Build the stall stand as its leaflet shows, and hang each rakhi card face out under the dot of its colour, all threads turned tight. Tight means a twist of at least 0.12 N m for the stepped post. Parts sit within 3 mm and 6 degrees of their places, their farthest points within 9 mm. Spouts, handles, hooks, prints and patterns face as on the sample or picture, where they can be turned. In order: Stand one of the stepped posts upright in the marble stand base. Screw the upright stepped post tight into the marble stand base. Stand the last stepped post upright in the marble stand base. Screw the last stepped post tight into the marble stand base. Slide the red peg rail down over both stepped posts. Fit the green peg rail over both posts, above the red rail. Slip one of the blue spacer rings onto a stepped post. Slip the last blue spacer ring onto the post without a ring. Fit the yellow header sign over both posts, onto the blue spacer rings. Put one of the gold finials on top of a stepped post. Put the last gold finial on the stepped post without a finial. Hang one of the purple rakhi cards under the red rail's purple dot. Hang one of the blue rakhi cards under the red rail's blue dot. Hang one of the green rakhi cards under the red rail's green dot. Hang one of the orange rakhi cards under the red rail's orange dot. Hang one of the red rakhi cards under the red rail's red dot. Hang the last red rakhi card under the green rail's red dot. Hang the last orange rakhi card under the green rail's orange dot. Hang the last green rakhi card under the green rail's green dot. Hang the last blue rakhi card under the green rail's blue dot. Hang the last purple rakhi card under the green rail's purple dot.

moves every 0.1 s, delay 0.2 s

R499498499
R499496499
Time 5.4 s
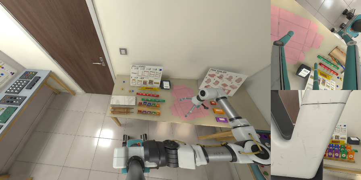C558 R633714331500600500400500497175t500404700i583548700m417548700e645636243

R499490499e499488500
R498481499e499478499
R498472499e498468499
R498469499e499469499
R499470499e499470500
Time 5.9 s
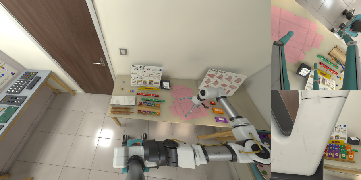C558 R632713333500600500400500497175t500404700i583548700m417548700e644634244

R499472500e500472500
R499471499e500470500
R499471499e500469500
R498470499e499467500
R498471499e499467501
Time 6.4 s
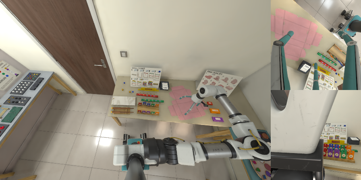C558 R632713336500600500400500497175t500404700i583548700m417548700e644633247

R499475500e499467501
R499483500e499472501
Re499483501
hold
hold
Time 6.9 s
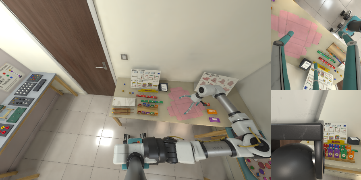C558 R632714337500600500400500497175t500404700i583548700m417548700e643630250

R499497499
hold
hold
hold
B497506504
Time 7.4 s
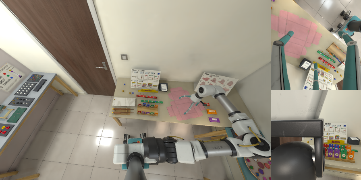C558 R632714337500600500400500497175t500404700i583548700m417548700e643629250

B492517510
B486530516
B480540522
B475549528
B473554531
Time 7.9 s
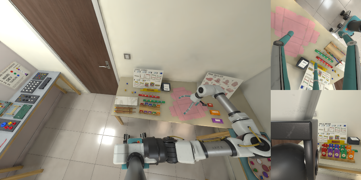C558 R628715337499600500400499497175t500404700i583548700m417548700e639628249

B472556533
B471555533
B472553531
B475547528
B480539524
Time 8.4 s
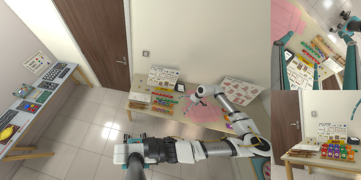C558 R631714337500600499400500497175t500404700i583548700m417548700e646628249

B485530518
B491519511
B496508504
hold
hold
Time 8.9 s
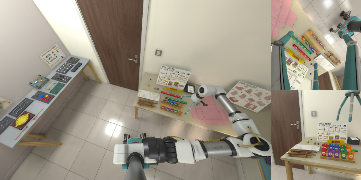C558 R636714338500600500400500497175t500404700i583548700m417548700e648629250

hold
hold
hold
hold
hold
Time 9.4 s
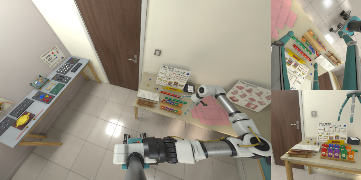C558 R632715338500600500400500497175t500404700i583548700m417548700e642629250

hold
hold
R499499499
R497500500t500506500i495497500m505497500
R495501501t500512500i490494500m510494500
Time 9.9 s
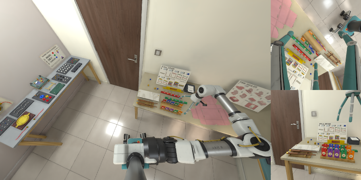C558 R632714337500600500400500497175t500404700i583548700m417548700e643629250

Rt500512500i490494500m510494500
Rt500511500i491495500m509495500
Rt500511500i490495500m510495500
Rt500511500i490495500m510495500
Rt500511500i491495500m509495500
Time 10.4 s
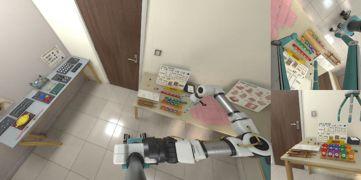C558 R631715338500600500400500497149t500419700i570541700m430541700e643629250

Rt500511500i491494500m509494500
Rt500511500i491494500m509494500
Rt500511500i490494500m510494500
R497498498t500511500i490494500m510494500
Rt500511500i490494500m510494500
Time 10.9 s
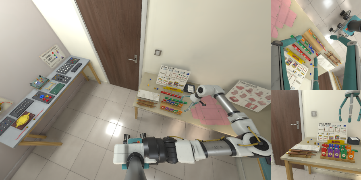C558 R631715338500600500400500497114t500438700i555532700m445532700e643629250

R497497498t500512500i490494500m510494500
Rt500512500i490494500m510494500
R498498499t500512500i490494500m510494500
Rt500512500i489494500m511494500
Rt500512500i489494500m511494500
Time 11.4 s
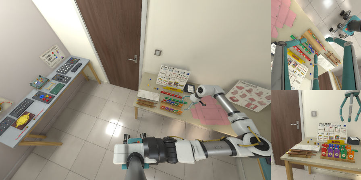C558 R631715338500600500400500497077t500456700i540523700m460523700e643629250

Rt500512500i489494500m511494500
Rt500506500i495497500m505497500
R496499500501499501500t500504500i495497500m505497500
R491501502502498503500t500504499i495497499m505497499
R483504506503497506500t500510498i488493497m512493497e502508501
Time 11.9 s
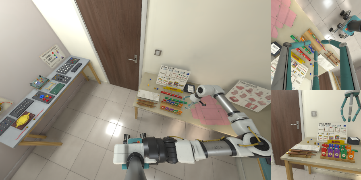C558 R631715338500600500400500497045t500473700i526515700m474515700e643629250

R474506511505495510500t500499500i499500500m501500500e503512502
R464508516507494514500t500497501e503513503
R455508520510492517500t500494501e504518502
R446506525513491521500e504521504
R438503529515491524500e505526503
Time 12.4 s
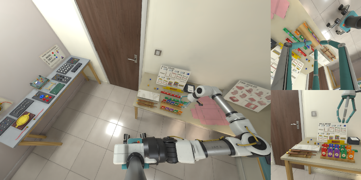C558 R621717342487599505401488490038t500474700i522513699m478513699e643632250

R433497534518492526500e505529503
R430492538520494528500e504532506
R430485543523496530500e503534507
R432479546524500531500e502536508
R438474551525504532500e501537508
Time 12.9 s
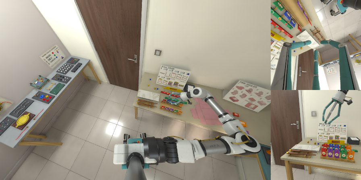C558 R593717357453585523413459473040t500473700i522513700m477513700e645642252

R447472554524508531500
R458474557522513529500
R469481558519518527500e496540514
R480493558514523524500e494542514
R489510556508526520500e491545517
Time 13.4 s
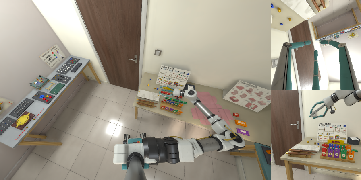C558 R568704380427546551433436461040t500473700i523513700m477513700e646659257

R494531551500528516500e489546517
R494553543492527511500e486547519
R489574532485524504500e482549522
R482587522482519494500e480546526
R477589513482511484500e478540529
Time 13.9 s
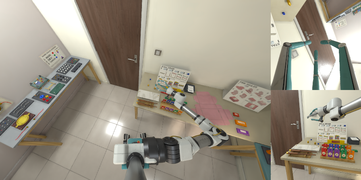C558 R565712403441525577441422480040t500473700i523513700m477513700e642676264

R477577509485503475500e478530533
R478560506488495469500e479519536
R478545504490488466500e480511537
R478535501491482465500e481505538
R476529496491478465500e481501538
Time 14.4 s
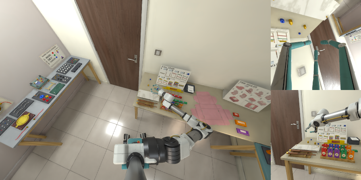C558 R558746409460554574421439501040t500473700i523513700m477513700e633692276

R475525491490474466500e480498539
R474520487490471468500e480495538
R475515483489468470500e480493537
R476511480489466472500e480491535
R477506477488465474500
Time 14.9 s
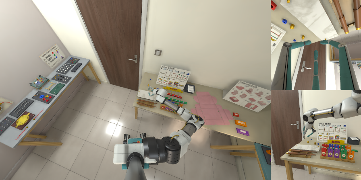C558 R550760406470579553405481475040t500473700i523513700m477513700e625694292

R480502476488465477500
R483499475488465479500
R486496475489466481500
R488493476489468483500
R491491478490470485500
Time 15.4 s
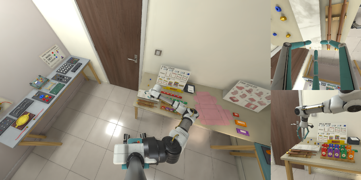C558 R543763394481595526426504433040t500473700i523513700m477513700e617689305

R493490480490472487500
R495490482491475489500
R497490484492479491500
R498491486493483493500
R499491489494486494500
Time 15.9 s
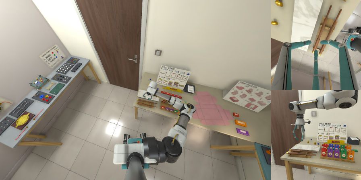C558 R541761385493599508460504408040t500473700i523513700m477513700e611684314

R499494492496490496500
R498495495497493497500e497493505
hold
R499498498
hold
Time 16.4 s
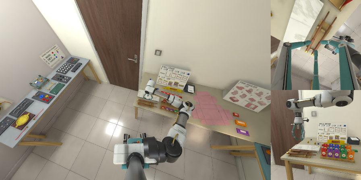C558 R541758381500600500477500403040t500473700i523513700m477513700e608681318

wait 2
R499498499
hold
R499506499
R499516499
R499531498
R499541499
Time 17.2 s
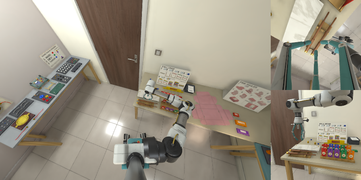C558 R541759381500600500477500403040t500473700i523513700m477513700e608680318

R499547499
R499545499
R499537499
R499527499
R499515499
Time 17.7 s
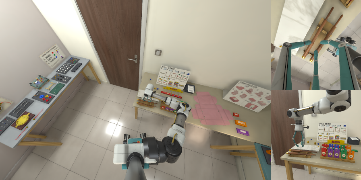C558 R541776380500600499477499403040t500473700i523513700m477513700e605687317

hold
hold
hold
hold
R500505499
R501511500
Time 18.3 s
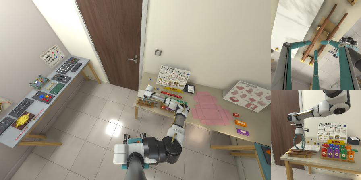C558 R541782381500600500477500403040t500473700i523513700m477513700e604691317

R501517500
R501518500
R500517499
R500515499
R499509499
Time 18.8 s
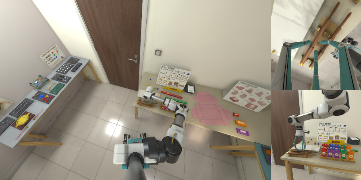C558 R541787381500600499477499403040t500473700i523513700m477513700e603693316

R499504499501500500500
hold
Rt500503500i497498500m503498500
Rt500505500i496497500m504497500
Rt500505500i496497500m504497500
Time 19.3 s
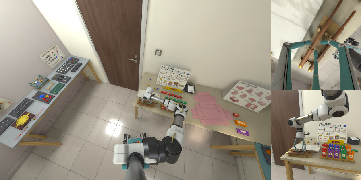C558 R542791381500600500477500403040t500473700i523513700m477513700e602695316

Rt500505500i495497500m505497500
Rt500505500i495497500m505497500
Rt500505500i495497500m505497500
Rt500505500i495497500m505497500
Rt500499500i495497500m505497500
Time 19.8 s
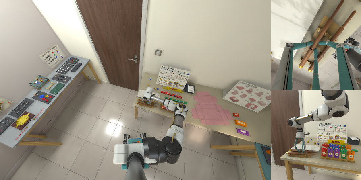C558 R542791381500600500477500403023t500481700i515509700m485509700e602695316

Rt500499500i495497500m505497500
Ri495496499m500500499
Ri495496500
Ri495496500m498501500
Ri495496499
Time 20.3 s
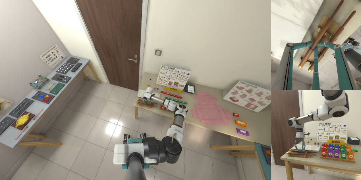C558 R542791381500600500477500403016t500480700i510506700m489507699e602695316

Rt500502499i497498498
Rt500512496i486491493m512493495
Rt500523491i475484486m524485488
Rt500529489i467479481m532481483
Rt500528489i471479483m526483486
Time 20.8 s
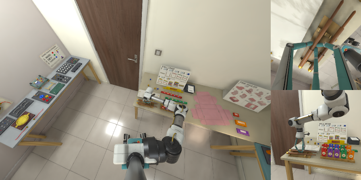C558 R542791381500600500477500403010t500482699i503505699m492505698e602695316

hold
Ri473478483m527483485
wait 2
R499490500500500499500
R498482501500499498500
R496476503499496494500
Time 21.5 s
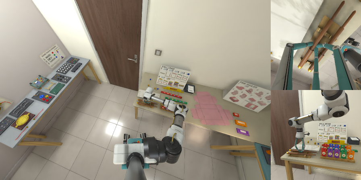C558 R542791381500600500477500403007t500483698i502505698m494505697e602695316

R493475505498493489500
R489475509497490484500
R487475512497488481500i474477483
R486477513498487479500e455485529
R486478513499486478500
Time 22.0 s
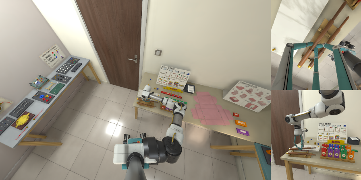C558 R540783383510599499484500401007t500483698i501505698m494505697e597691321

R485479514500486478500
R485480514500486479500
R485480515501487479500
R485481514502487479500i475476483
R485482515503486479500
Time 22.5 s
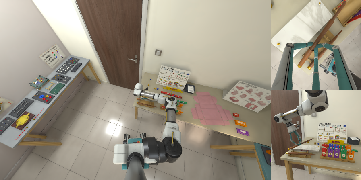C558 R537774389542591502505500400007t500483698i502505698m494505697e575685333

R485483514504486479500
R485484515505486479500
R485484515506486479500
R485485515506486479500
R485485515507487480500
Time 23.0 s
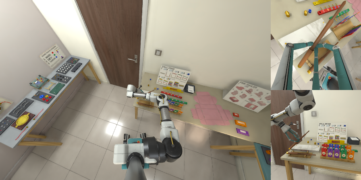C558 R534766396563576515523500403007t500483698i502505698m494505697e560684336

R485486515508487480500i475475483
R486487515509486481500
R486488515509486481500
R487488516510486481500
R487489516511486482500
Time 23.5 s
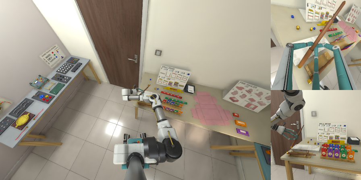C558 R529759404577553535541500409007t500483698i502504698m494504697e545684336

R486490516511486482500
R486492517512486483500
R487493518512486483500i476474483
R488495518513487485500e484524487
R489499516512489487500e486529484
